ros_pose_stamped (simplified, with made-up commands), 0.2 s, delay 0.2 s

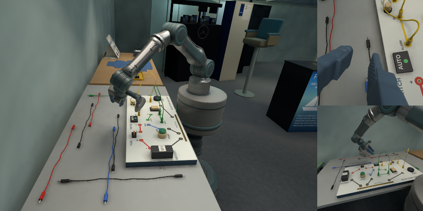R 440 431 153, 28 -61 -74, -94 -2 -34, 30. Base. Camera 56 1347 629, 17 -88 -44, -97 -22 7
pose: {position: {x: 0.4403, y: 0.4310, z: 0.1531}, orientation: {x: 0.625, y: -0.693, z: 0.344, w: 0.107}}
gripper: {position: 0.0301}
base: {forward: 0.0000, left: 0.0000, turn_left: 0.000}

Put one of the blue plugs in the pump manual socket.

pose: {position: {x: 0.4493, y: 0.4545, z: 0.1036}, orientation: {x: 0.744, y: -0.506, z: 0.384, w: 0.207}}
base: {forward: 0.0001, left: -0.0002, turn_left: 0.000}
